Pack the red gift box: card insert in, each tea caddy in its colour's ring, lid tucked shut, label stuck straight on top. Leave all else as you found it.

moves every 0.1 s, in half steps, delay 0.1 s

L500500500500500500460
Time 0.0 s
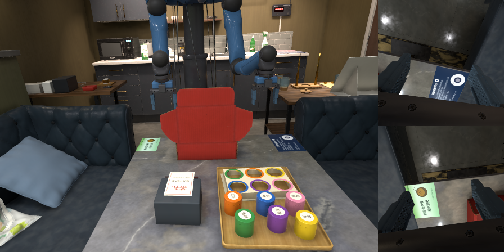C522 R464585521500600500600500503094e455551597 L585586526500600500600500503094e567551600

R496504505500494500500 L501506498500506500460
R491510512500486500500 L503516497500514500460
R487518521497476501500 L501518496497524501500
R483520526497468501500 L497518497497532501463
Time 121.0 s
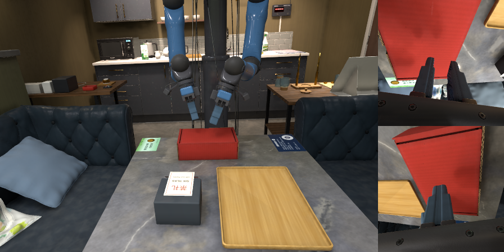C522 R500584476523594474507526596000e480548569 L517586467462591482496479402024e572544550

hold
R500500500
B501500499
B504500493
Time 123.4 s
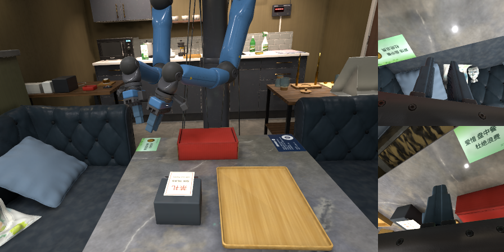C522 R444584470513594468540525588000e458548564 L457586455458591497462479410024e537544514

L497510497492496499500
L491522490484490496500
L490530483477486493500
L492532476472484493500
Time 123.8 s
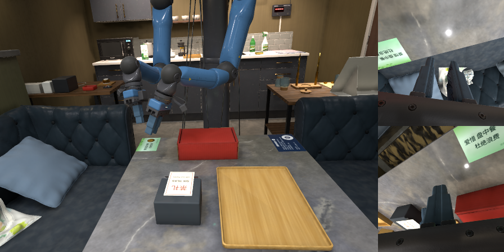C522 R444584470512594468540525588000e458548564 L456589454460591487466472410024e537545516

L504528469470482495500
L513524462468482494500
L522520455470482495500
L529514449469482496500
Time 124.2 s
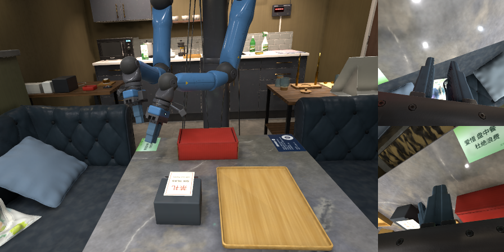C522 R444584470513594468540525588000e458548564 L457595446468587461476453415024e538546519

L536510447469482496500
L543506446469482496500
L549502442467484496500
L554498440467484498500
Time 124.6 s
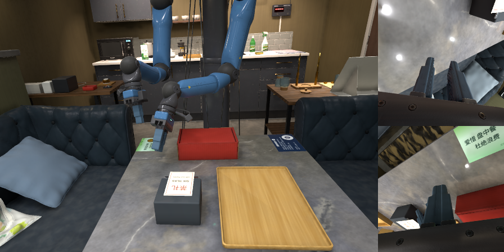C522 R444584470513594468540525588000e458548564 L466598434477575438486435426024e540547521

L561498442467484498500
L565496444468486500500
L566492442468486500500
L564490448468488500500
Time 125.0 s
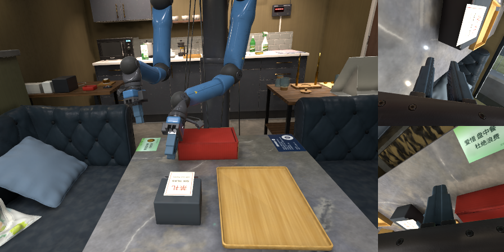C522 R444584470513594468540525588000e458548564 L479597421485558420493418443024e544548522

L553490458474492501500
L540492470482496502500
L521494485490498503500
hold
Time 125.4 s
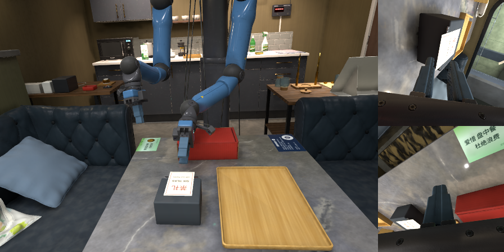C522 R444584470513594468540525588000e458548564 L489595412489543410496410457024e546548523

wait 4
L500498500
hold
hold
hold
L501510487492498499500
